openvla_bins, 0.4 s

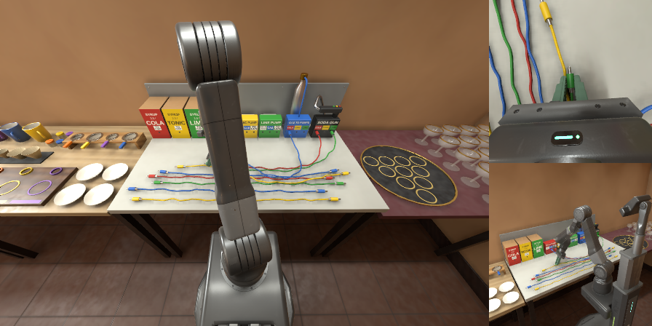R -175 -4 814, -43 60 67, 12 -70 70, 14. Base. Head 0 46. Camera 600, 0 -70 -72

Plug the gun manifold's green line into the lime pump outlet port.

134 107 109 127 143 142 1 128 128 128 128 128
